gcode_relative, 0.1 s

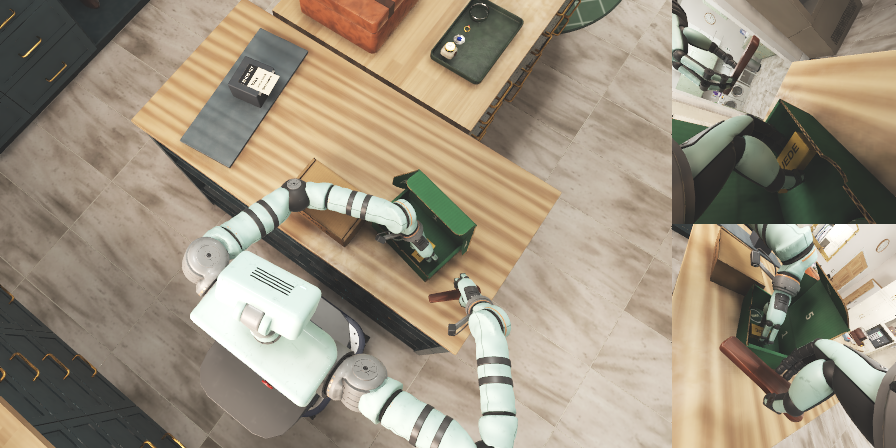R 401 -321 148, 1 0 -100, 73 68 1, 29, tips 13 18 104, 18 58 105, 3 60 105. L 463 -177 57, 20 -3 -98, 18 98 0, 30, tips 13 -17 104, 17 -60 105, 3 -60 105. Base. Camera 95 -203 1444, 20 20 -96, 59 -80 -4

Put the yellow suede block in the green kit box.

T1 G91 G1 X0.0 Y0.0 Z0.0 A0.0 B0.0 C0.0 S14.5
T2 G91 G1 X-0.1 Y0.3 Z-11.4 A0.1 B-0.1 C0.0 S15.7
